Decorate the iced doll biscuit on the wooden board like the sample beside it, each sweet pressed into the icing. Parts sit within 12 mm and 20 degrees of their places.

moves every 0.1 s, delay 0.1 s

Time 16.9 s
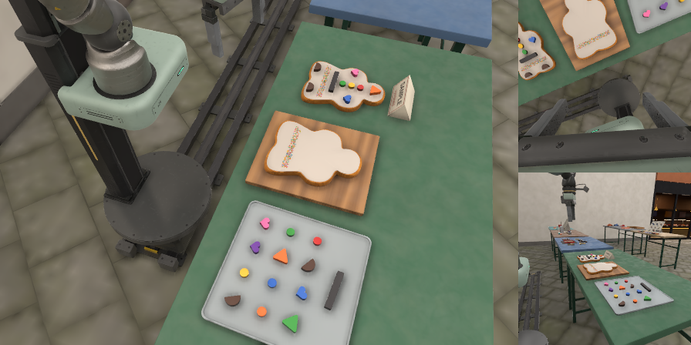C555 R490615413506600501439504421110e396556410

hold
R502504497499500499500
R505509491497501497500
R507513486494501494500
R508515483491502490500
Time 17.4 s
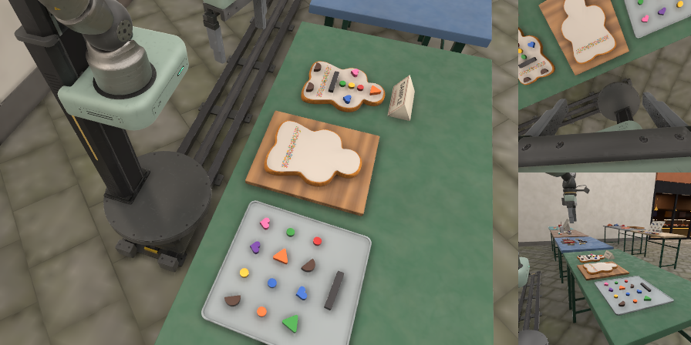C555 R491618410509600498439504421110e396556410

R509516482489503488500
R509516482488503487500
R508515483487502487500
R507515483487502487500
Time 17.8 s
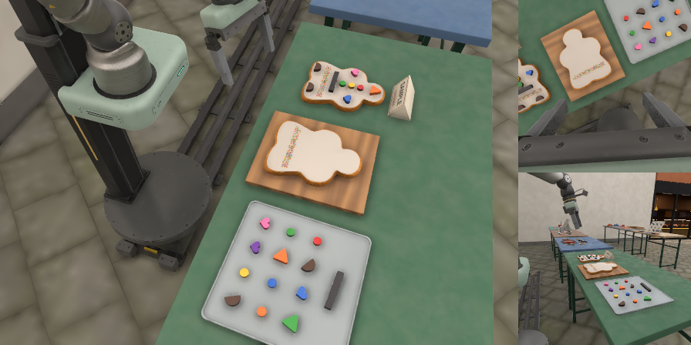C555 R495625402526594480436502423110e391556412

R507516484488503487500
R506516484488503487500
R504516484488502488500
R503516484488502488500e510486533
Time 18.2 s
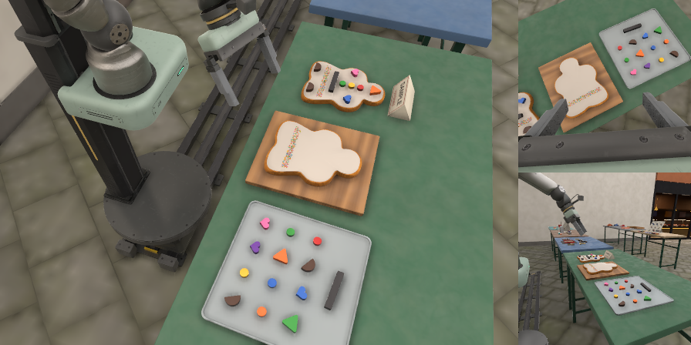C555 R498632395543582462433500426110e389552421

R502516486490502490500e517486532
R501515490494501494500
R501510493498501497500
hold
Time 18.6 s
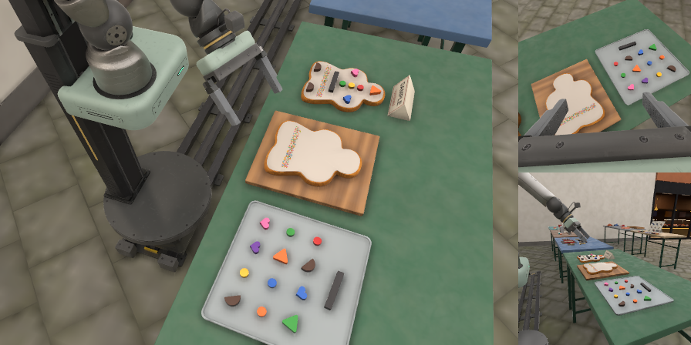C555 R499639390551571452432500427110e395546434

hold
R500500499499500500460
R501505494499500500460
R503509489500501500460
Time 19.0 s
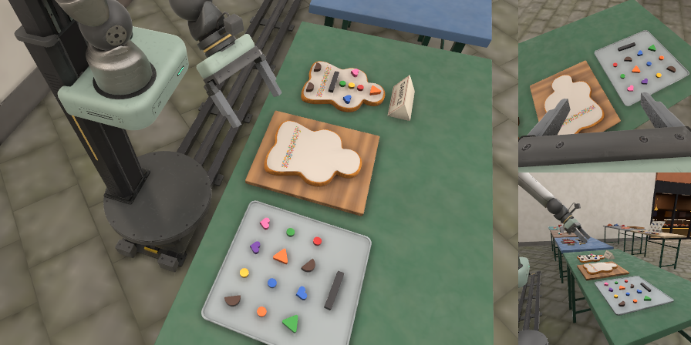C555 R499640389551571451431500427089e397546435

R504510487500503500473
R503510486500504500500
R504509486499505499500
R504508487499505499500
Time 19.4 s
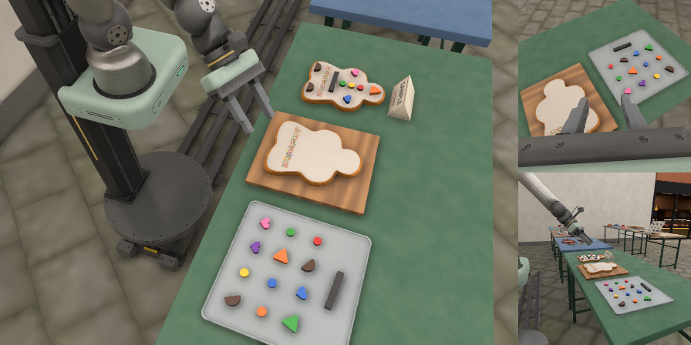C555 R501644383549571449428500431047e410543443

R502509488500505500500
R501513485501507501500
R502514482500508500500
R504514484500507500500
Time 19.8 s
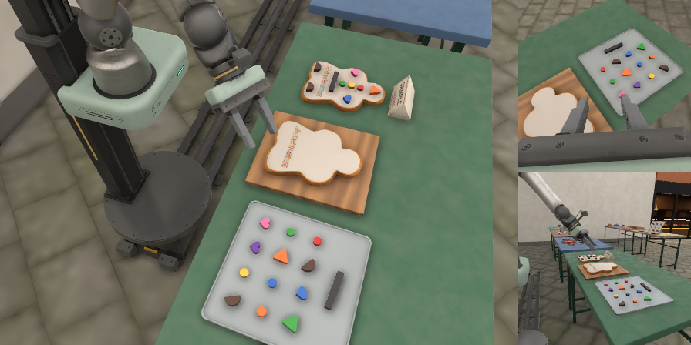C555 R502649376544571444422499438047e428544455

R503512483500508499500
R504515481499509499500
R506522473499513500500
R507527464500516500500e560526497
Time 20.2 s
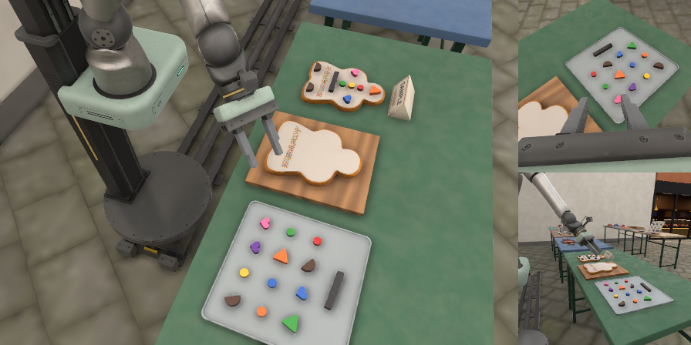C555 R504656368537570439414500449047e441547453

R509529463499517500500e563533499
R508528463499518499500e562540501
R507529463499518499500
R507529466499516500500
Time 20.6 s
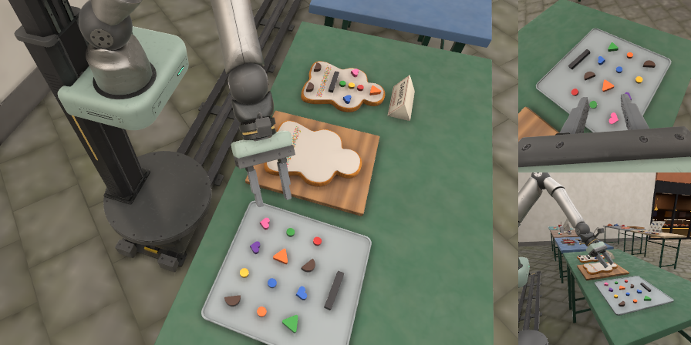C555 R507669351519570431404500473047e468562452

R507529469499512500500
R506527476499508500500
R502521484
R501513493500501500500
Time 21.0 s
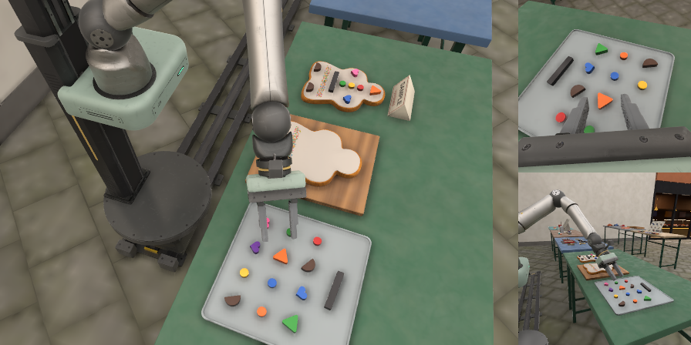C555 R510681339507569428401500490047e490585452

R499505497
hold
hold
R500500500
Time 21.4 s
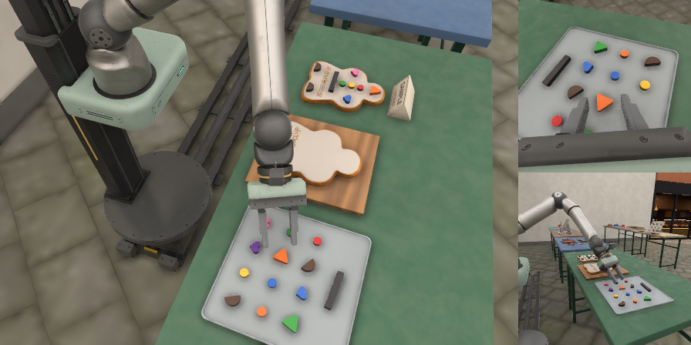C555 R510684338507569428400500490047e491587449

R500502499
R501505496
R501510493
R501514491
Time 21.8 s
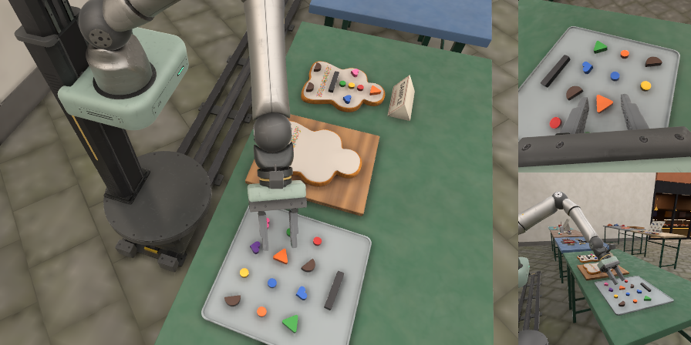C555 R510685337507569428400500490047e491587448

R501514491
R501511495
R501507498
hold
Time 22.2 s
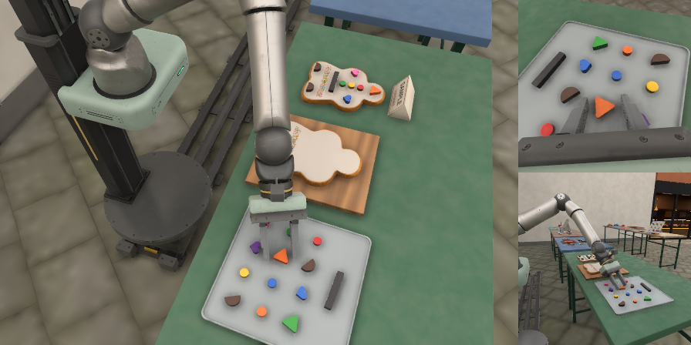C555 R510691334507569428400500490047e492590442

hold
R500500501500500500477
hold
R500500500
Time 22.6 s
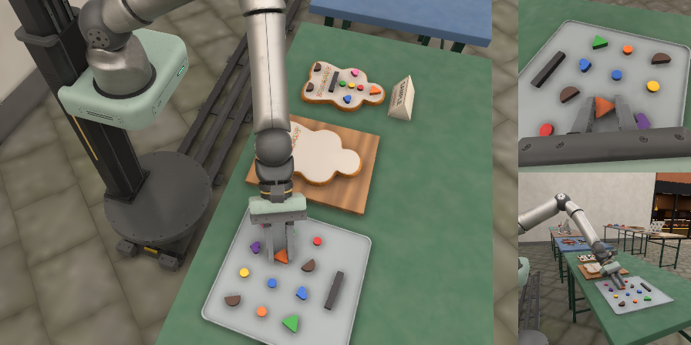C555 R510691334507569428400500490027e492590441

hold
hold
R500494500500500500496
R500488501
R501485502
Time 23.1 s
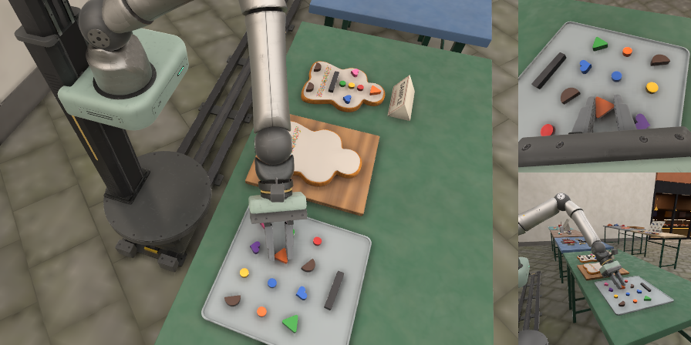C555 R510689334507569428400500490026e492590442

R502486502
R502491501
R500497500500500500504
hold
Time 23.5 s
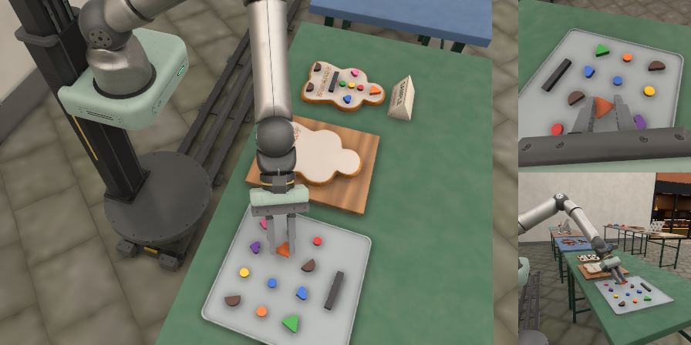C555 R511684334507569428400500490026e492589447

R500500500500500500506
hold
R503495504
R506489508500499500500
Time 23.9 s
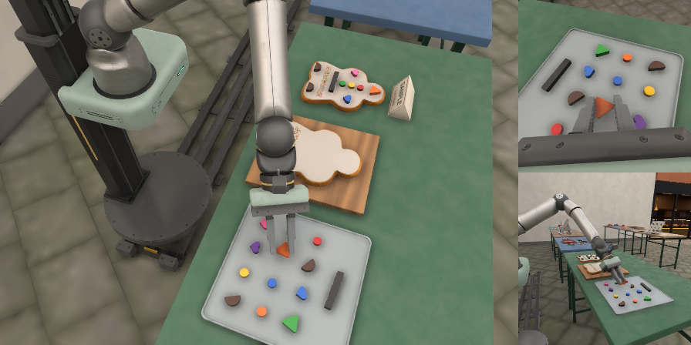C555 R511684334507569428400500490026e492589447

R512483517499496500500
R518478524500493500500
R524479532500489500500
R528485537500486500500
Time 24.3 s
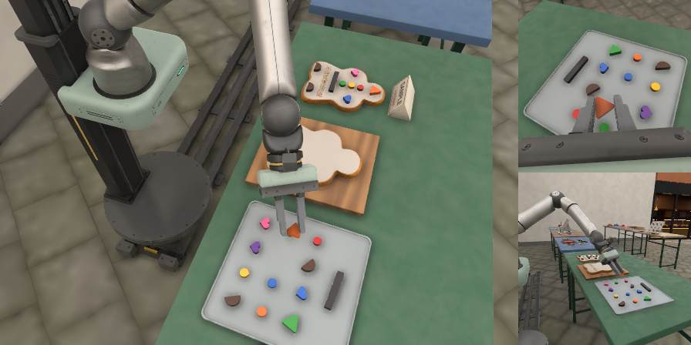C555 R518676343513569429402500482026e491586456

R529492540500485500500
R531497542500484500500
R531500542500484500500
R531500542500484499500e482482493
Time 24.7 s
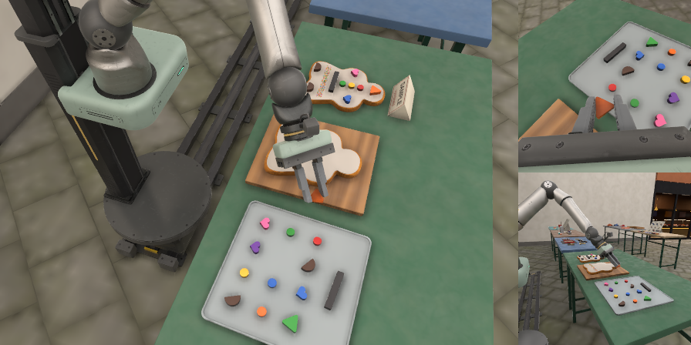C555 R531673361529569433409500459026e481573458

R531501543501484500500
R531501542501484500500
R531504541500487500500
R529508539500492500500
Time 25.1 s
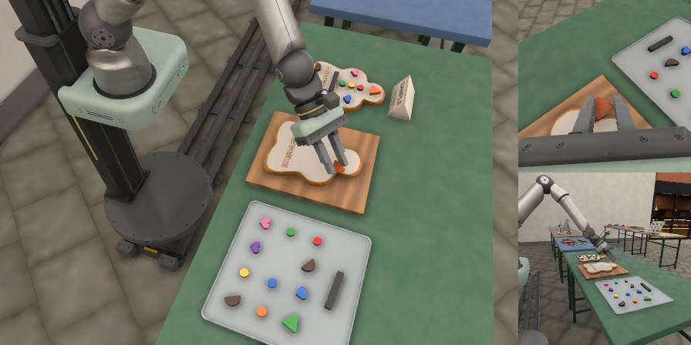C555 R544674380544569442421500439026e475567457

R524516531500496500500
R515522517
R508520507
R503514502
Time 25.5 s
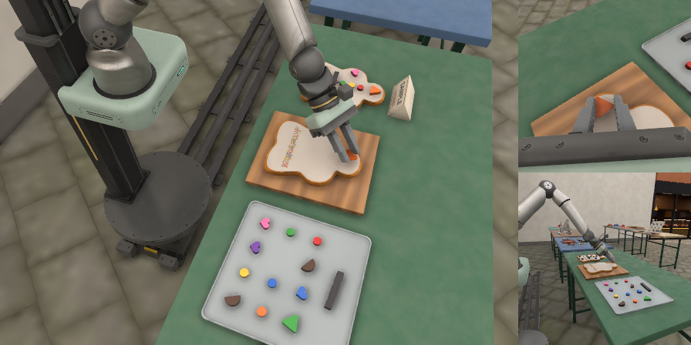C555 R553681391547569445424499435026e480572463

R500508500
R500504499
R499501499
hold
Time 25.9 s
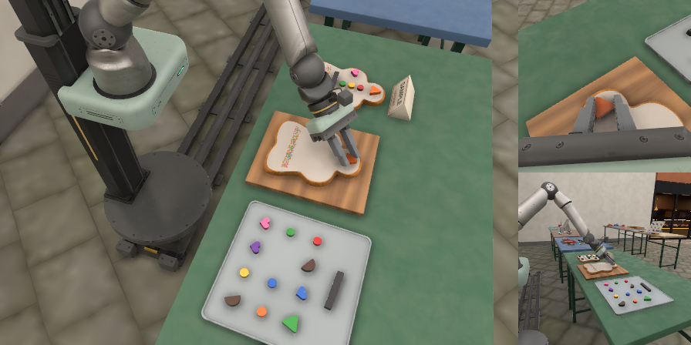C555 R554684391547569445424500435026e482574461

hold
R500500500500500500512
hold
hold
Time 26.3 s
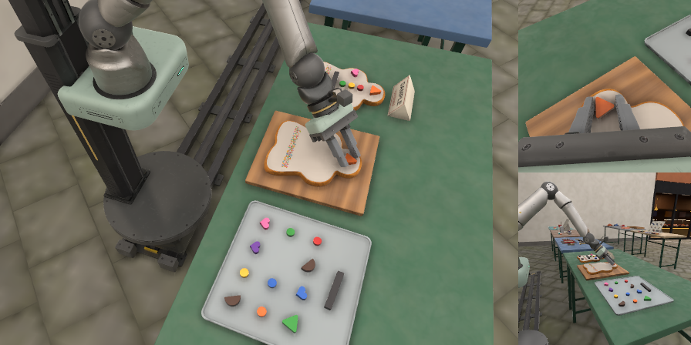C555 R553684391547569445424500435038e482574460

hold
hold
R500493501
R498485500
R491479491500499500500
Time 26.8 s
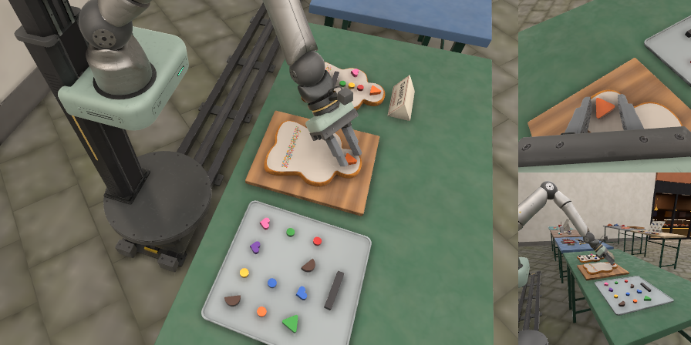C555 R554682392547569445424500435038e481573461

R483479478501498500497
R477485465501498500500
R475495459500497500500e479486450
R474501456500497500500
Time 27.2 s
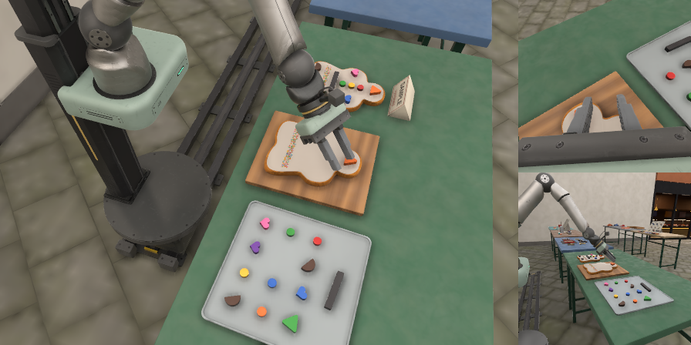C555 R545675380549569446426500433035e473566451

R474503456500497500500
R474503456500497500500
R474504456501497500500
R478508458501497500500
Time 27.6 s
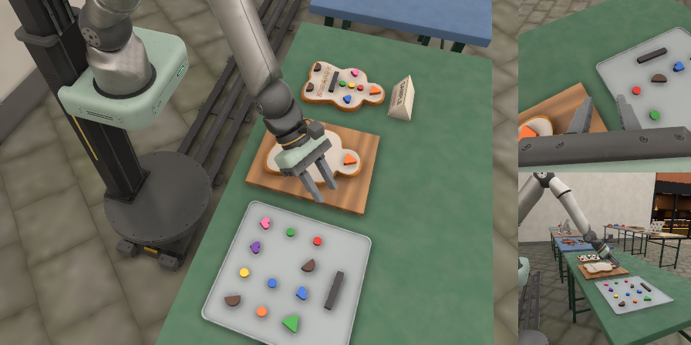C555 R534676361551569449429500429035e464563429

R482514461500497500500
R490516472e478516455
R498515485e490515471
R502511495
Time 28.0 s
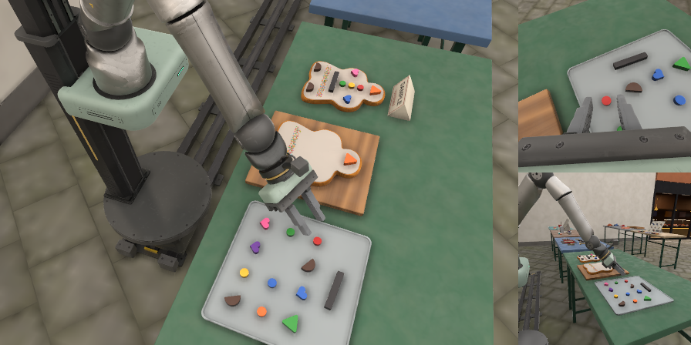C555 R528682347553569450432500427035e452568407

hold
hold
R503504498
R505509496
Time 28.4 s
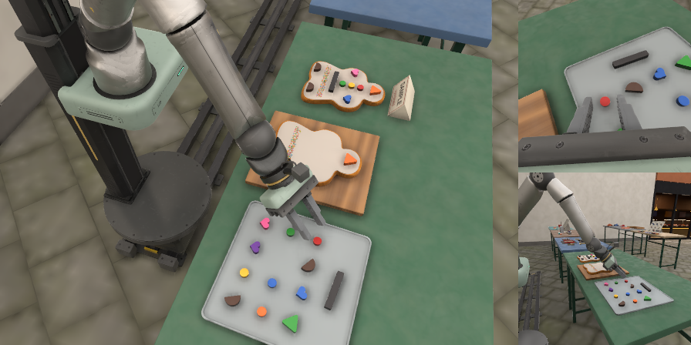C555 R529684346553569450432500427035e452570403

R507513494e501513485
R506514494e499515482
R504512495e499512486
R503508498e499508491
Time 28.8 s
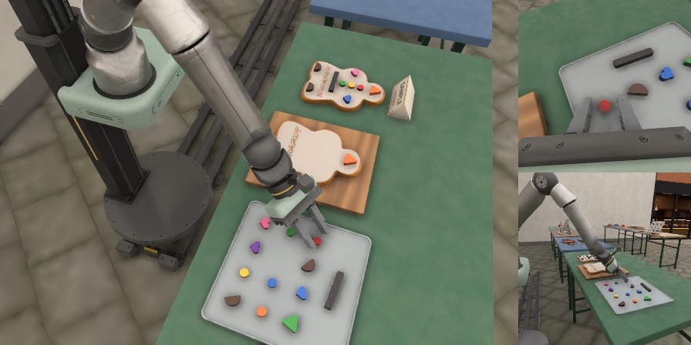C555 R531690343552569450431500427035e453575398

Re499504495
hold
hold
R500501500500500500478
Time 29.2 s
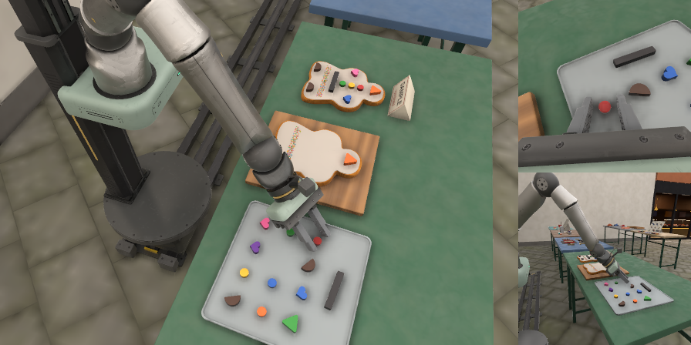C555 R532691343552569450431500427035e453578396

hold
hold
hold
R500499501
R500493501500500500495
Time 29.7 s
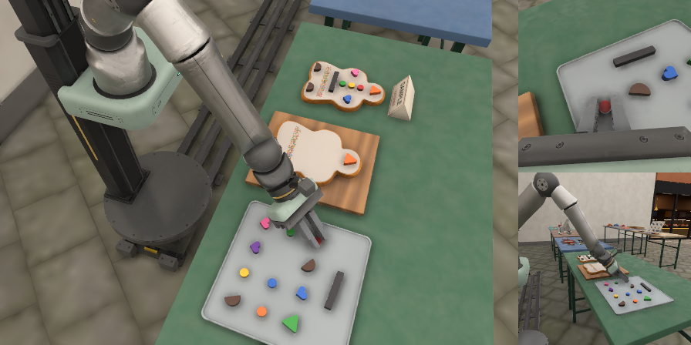C555 R532691343552569450431500427017e453578395

R501487501e493493503
R501485502
R500487502
R500492502
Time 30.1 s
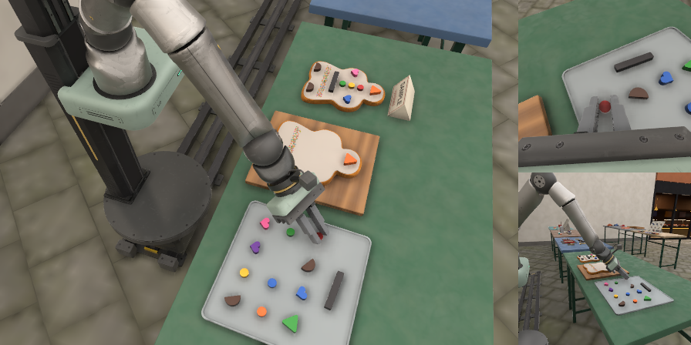C555 R532686344553569450431500427017e451575397

hold
hold
R502494506e495496500
R504486514500499499500e493491505
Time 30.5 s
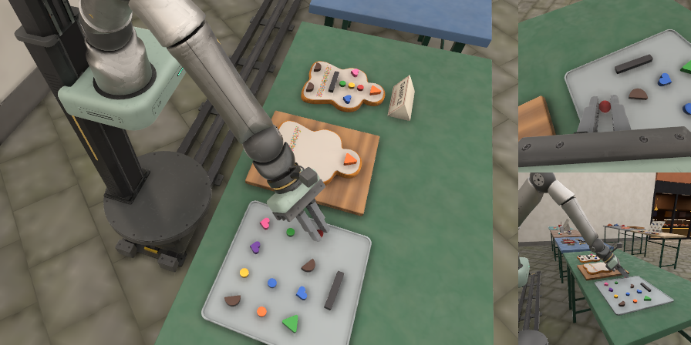C555 R532684344552569450431500427017e451573399

R506479525500497499500e495484516
R509477536500495500500e497480524
R512481545500493501500
R513488551501492500500
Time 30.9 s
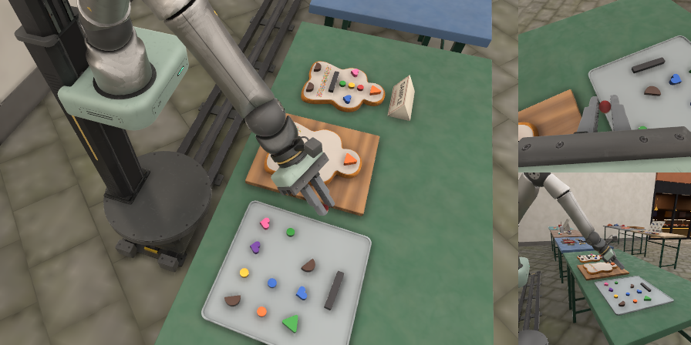C555 R535675357556569453436500423017e448567405

R513495552501493500500
R512499553500493500500
R513504553500493500500
R512508550500494500500
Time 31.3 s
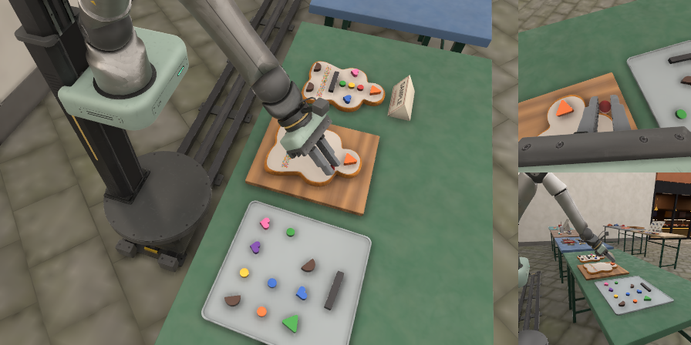C555 R541674381560569460445500417017e450562413

R511517539500496500500
R508523525
R504521512
R502514504
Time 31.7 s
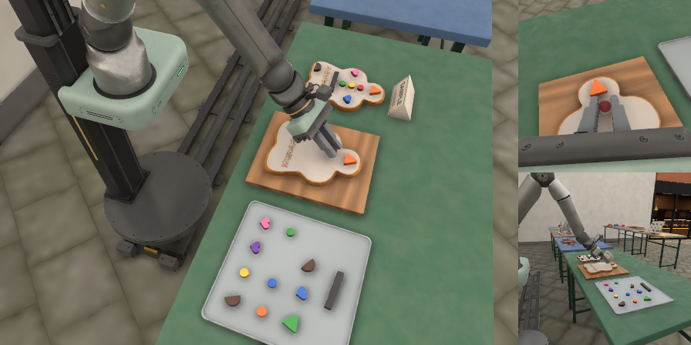C555 R545681395562569463449500414017e456565414

R501508500
R501504499
hold
hold
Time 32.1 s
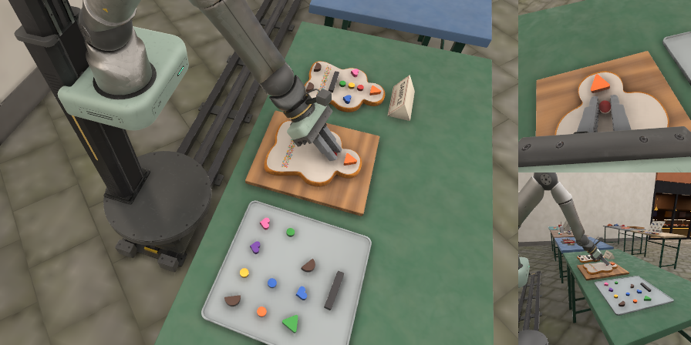C555 R545684396562569463449500414017e459569412

R499500500500500500511
hold
R500500500
hold
R500499500
R499492500
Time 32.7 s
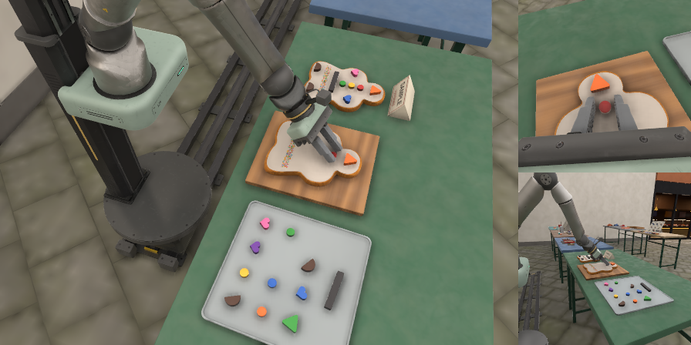C555 R545684396562569463449500414028e459568412

R496484499
R488479490
R479478479500502500508
R471485470501505500500
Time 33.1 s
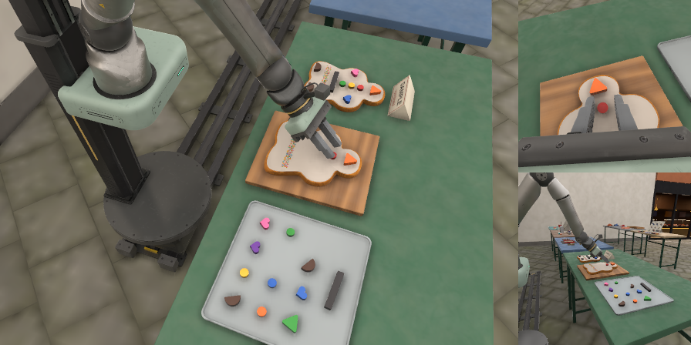C555 R543678394562569463449500414028e454564415

R468495464501507501500
R467500460500509501500
R466501461500510500500
R466502461500510500500
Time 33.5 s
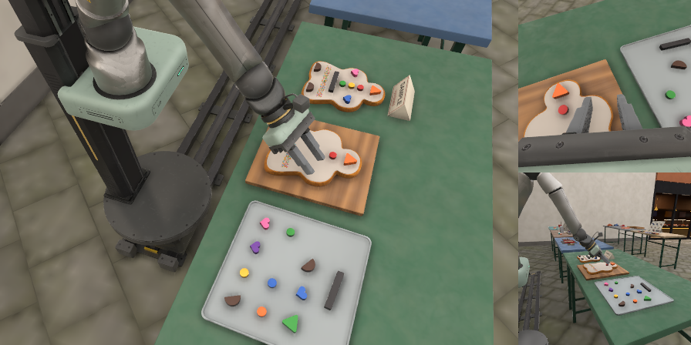C555 R529674379558570457440500420036e444560413

R466503460500510501500
R467502460500509501500
R467502460501509500500
R466502461501510500500
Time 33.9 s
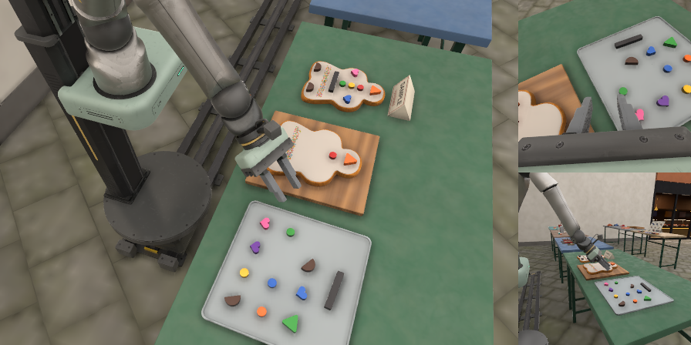C555 R514675361551570449429500429036e437559409

R466502461500510501500
R467502461500510501500e484505486
R468504461500509500500e483507483
R472509463500507500500e485511480
